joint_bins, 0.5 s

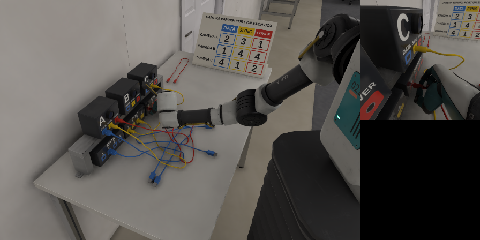R joints 18 27 53 -25 -60 133, 483 -613 20, 51 -25 -82, -44 -90 0, 0, tips 18 35 105, 18 56 108, 7 45 63, -10 43 56, -21 42 51. Torso joints 452. Base. Camera 398 350 722, -3 -79 -62, -100 3 1

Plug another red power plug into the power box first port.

136 127 117 125 132 128 0 128 128 128 128 127 127 128 128 128 128 128 128 128 128 128 128 128 128 128
